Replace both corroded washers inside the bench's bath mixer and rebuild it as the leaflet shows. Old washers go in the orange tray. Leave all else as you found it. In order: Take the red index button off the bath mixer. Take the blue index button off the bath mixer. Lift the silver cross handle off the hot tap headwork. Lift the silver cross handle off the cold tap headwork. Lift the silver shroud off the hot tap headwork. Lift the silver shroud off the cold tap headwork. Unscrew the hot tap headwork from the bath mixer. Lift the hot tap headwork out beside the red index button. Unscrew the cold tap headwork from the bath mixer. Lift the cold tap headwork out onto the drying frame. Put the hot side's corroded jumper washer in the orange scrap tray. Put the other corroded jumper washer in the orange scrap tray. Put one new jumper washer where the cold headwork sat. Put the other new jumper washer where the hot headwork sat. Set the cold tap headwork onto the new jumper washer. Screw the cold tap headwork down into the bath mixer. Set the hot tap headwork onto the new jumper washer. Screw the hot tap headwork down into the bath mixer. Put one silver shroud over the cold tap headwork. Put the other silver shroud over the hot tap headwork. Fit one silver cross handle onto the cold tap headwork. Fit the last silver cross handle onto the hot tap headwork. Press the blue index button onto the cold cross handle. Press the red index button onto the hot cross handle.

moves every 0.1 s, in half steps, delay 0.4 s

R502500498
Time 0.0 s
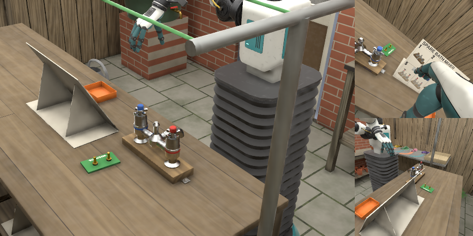C530 R478657653500600500422500438096t515488623i521606624m504606625r487607622l472604602e510593745

hold
Ri501500500r500489501l500498501
R500498496i502500500m501500500r500458494l502476507
Rm502500500r502436467l506446496
Rm502500500r503448447l507438468
Ri501500500r502475456l504461454
Rl502488462
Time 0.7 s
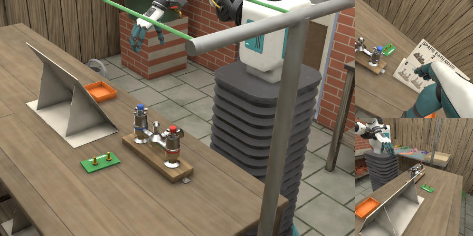C530 R479657653500600500422500438096t515488623i522605624m504606625r487591622l472598605e510593745

hold
Rr500501495l501501494
Rr500500498l500500498 B499502501
Rr500500498 B497509502
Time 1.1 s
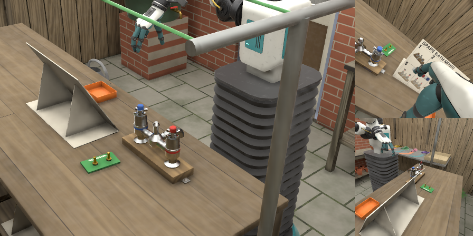C530 R478657653500600500422500438096t515488623i524605624m506606625r490539571l478539565e511593745

Rr500500498 B494518504
Rr500500498 B491527506
Rr500501499 B488535507
Rr500501499 B485542509
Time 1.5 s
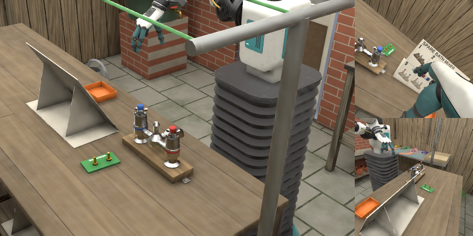C530 R479657652500600500422500437096t515488623i524605624m506606625r490539568l479539560e512593744

B483547510
B482551511
B481554512
B480555513
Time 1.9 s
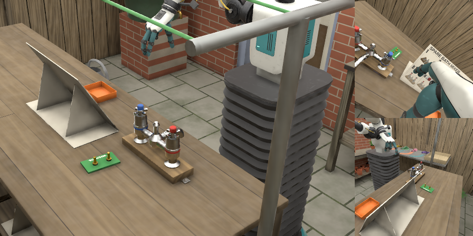C530 R495657640500600500424500435096t515488623i524605624m506606625r490540566l478539560e523592734

B481554512
B482552511
B483549510
B485543510
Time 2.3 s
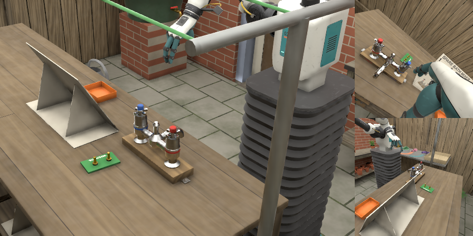C530 R513657626500600500426500433096t515488623i524605624m506606625r490540566l478539560e540593720

B487537508
B490529506
B493521504
B496512503
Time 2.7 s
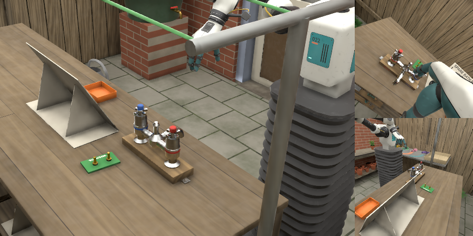C530 R533657612500600500428500431096t515488623i524605624m506606625r490540566l478539560e556593707

hold
hold
hold
hold
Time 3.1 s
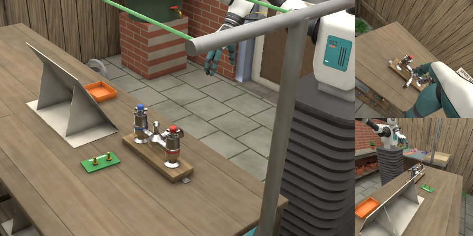C530 R542656606500600500429500430096t515488623i524605624m506606625r490540566l478539560e564593701

hold
hold
hold
R493498493493512493500t500504501i500494501m500495500
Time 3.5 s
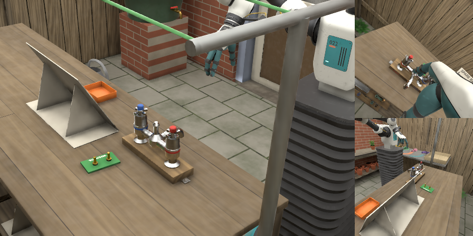C530 R542657606500600500429500430096t515488623i524605624m506606625r490540566l478539560e564593701

R483496488488524486500t500512501i500485501m500488500
R480494485484528484500t500511501i500486501m500488500
R479494487484530484500t500513500i500489500m500488500
R477494487484530484500t500512500i500489500m500488500
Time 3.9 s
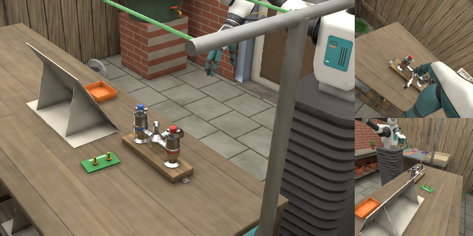C530 R541657606502600498427500432096t515488623i524604625m506605625r490540566l478539560e564594701

R477494489484530484500t500513500i500489500m500488500
R477494489484530486500t500513500i500489500m500488500
R477494489484530486500t500511500i500495500m500489500
R475496489486528484500t500503500i500495500m500495500
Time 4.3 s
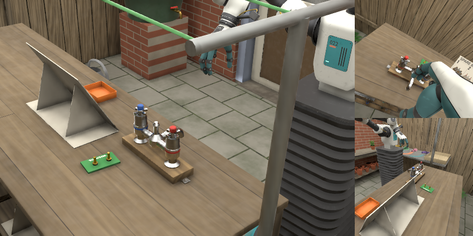C530 R536655602513598483413503451065t515506624i524585626m506587625r490540566l478539560e563594700

R475496489484528484500t500502500m500496500
R473494491484530484500t500499500i500499500m500499500
R473494493484530484500t500508499i500496499m500495499r500500499l501500499
R472494495486530486500t500503500i500499500m500499500r501500500l501500500
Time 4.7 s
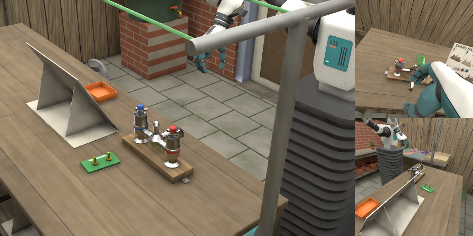C530 R532654600518594471406508467044t515517624i524577626m506576625r490540566l478539560e561595700

R472496495486530486500t500508499i500495499m500496499r500500499l500500499
R472496495484530484500t500498500i500501500m500501500r500500501l500500501
R472496495484530484500t500498500
R470496496484530486500
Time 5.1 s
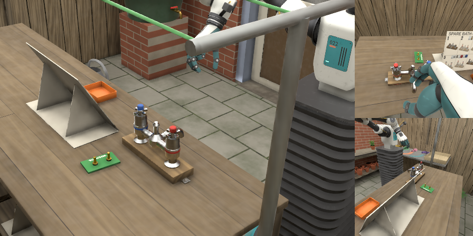C530 R526653598521587456402517487037t515521624i524573625m506573625r490540565l479539559e560597699

R470496498486530486500
R468498498486530484500
R470498500486530484500
R468498500484530486500
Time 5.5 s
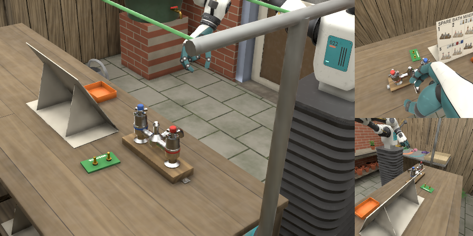C530 R520652597519579442404527506038t515520624i524574625m506573625r490540566l479539560e559598699

R470498502484530486500
R467498504484530486500
R467498504484530486500
R467498504484530486500
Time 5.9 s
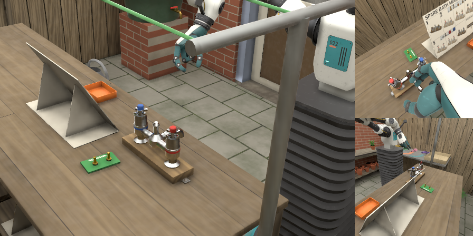C530 R512651597513570430411539522039t515520624i524574625m506574625r490540566l479539560e558599698

R469500506486530486500
R469500508486530486500
R467500508486530486500
R467502510484530486500
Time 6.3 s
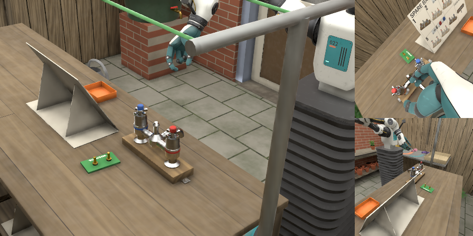C530 R505651598504560420422552535039t515520624i524574625m506574625r490540566l479539560e557601698

R469502510484530486500
R468502512484530486500
R468502514486530486500
R468502514486532486500
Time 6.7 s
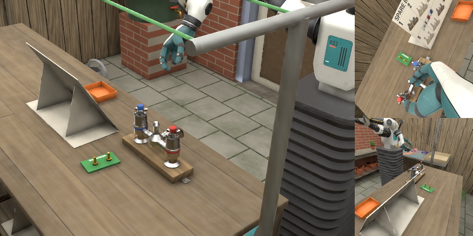C530 R497651600491551414437564544039t515520624i524574625m506574625r490540566l479539560e556601698

R468502514484532486500
R468504516484530486500
R468506518484530486500
R470506519485530488500
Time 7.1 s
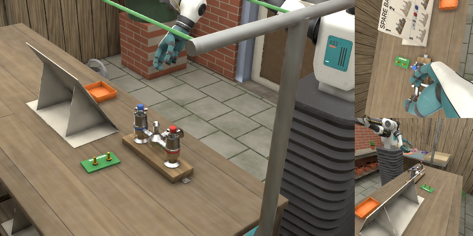C530 R489651603477542412454575548039t515520624i524574625m506574625r490540566l479539560e555603697

R471506521485532488500
R471506521483532488500
R471506521483530488500
R471506523483530488500
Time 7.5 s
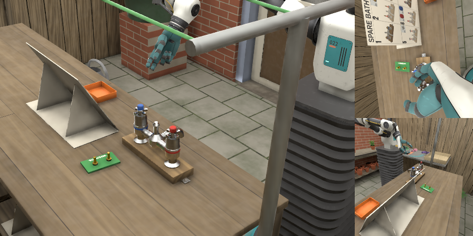C530 R482652607462535415473584547039t515520624i524574625m506574625r490540566l479539560e554604697

R471506525483530488500
R471508525483532488500
R475508523485530488500
R486504514491518493500
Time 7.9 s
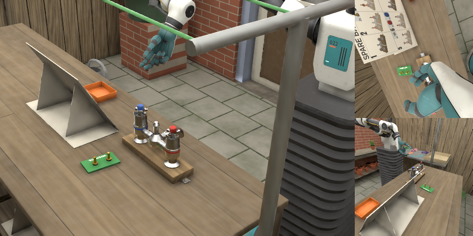C530 R475653612446529421491591540039t515520624i524574625m506574625r490540566l479539560e553606697

hold
hold
hold
hold
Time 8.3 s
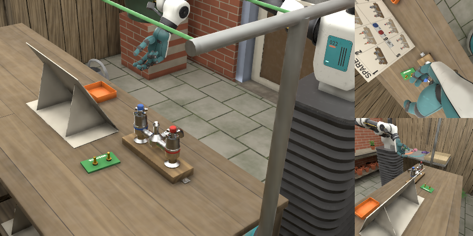C530 R469655617434526430505595531039t515520624i524574625m506574625r490540566l479539560e553607697

hold
R502498496
hold
hold
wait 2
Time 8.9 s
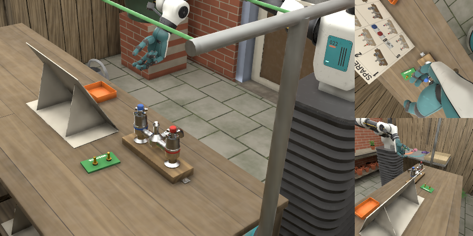C530 R469655617434526430505595531039t515520624i524574625m506574625r490540566l479539560e553607697

R504498498498502500500
R505496495494502499500
R503494488488502499500
R504492482480504498500
R505488478472508497500
R505482474464508494500
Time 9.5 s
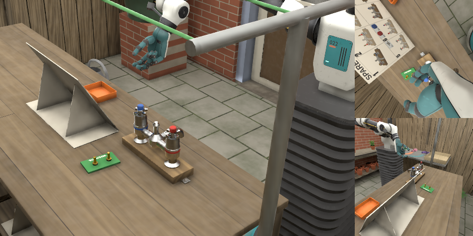C530 R469655617433526430505595530039t515520624i524574625m506574625r490540566l479539560e553607697

R504478470457510493500
R504472468451512492500
R504466468443514489500
R504460468437514486500
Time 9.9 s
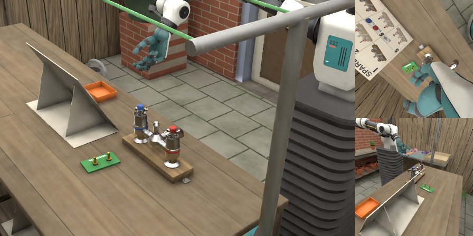C530 R469652613431516430509599514039t515520624i524574625m506574625r490540566l479539560e553612699

R504454468431514484500
R503448472426516481500
R501444478420518476500
R500442484415516474500
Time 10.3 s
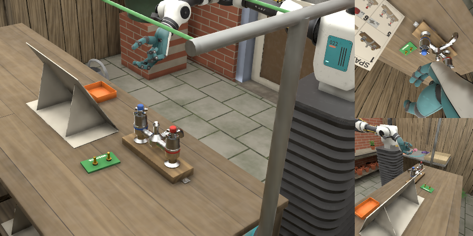C530 R470646607425496434516596476039t515520624i524574625m506574625r490540566l479539560e553622702

R497440490411516469500
R496442498407514467500
R493444505404514462500
R491452511404512460500
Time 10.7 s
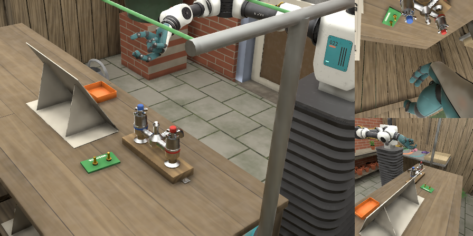C530 R469634603415477452523566428039t515520624i524574625m506574625r490540566l479539560e553637703

R490460513402510456500
R488472515401508454500
R486484516401508452500
R484498516405510452500
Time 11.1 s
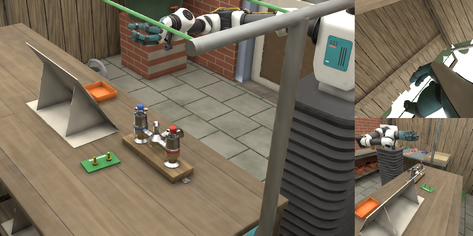C530 R467623605405478478523500403039t515520624i524574625m506574625r490540566l479539560e553655697

R480516514411512451500
R477536507423516451500
R478556501436518448500
R481572492452520446500
